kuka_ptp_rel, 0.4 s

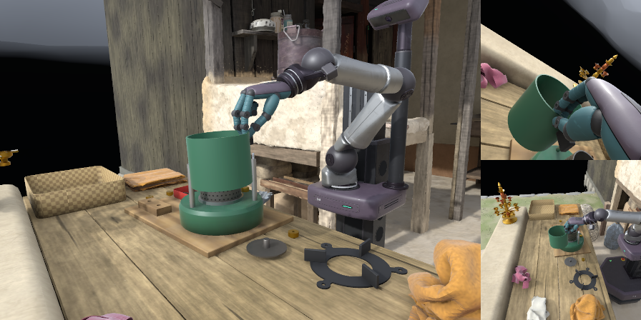R joints -72 42 -85 75 22 39 23, 657 150 271, 39 -14 -91, 86 -31 41, 0, tips 15 44 123, 24 55 125, 7 55 125, -10 43 56, -22 42 51. Torso joints 440. Base. Camera 1136 675 347, -64 -74 -19, -75 66 -4

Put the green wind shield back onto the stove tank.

PTP_REL {A1 -10.98, A2 -10.53, A3 -11.24, A4 7.44, A5 -5.15, A6 -0.35, A7 -6.64}
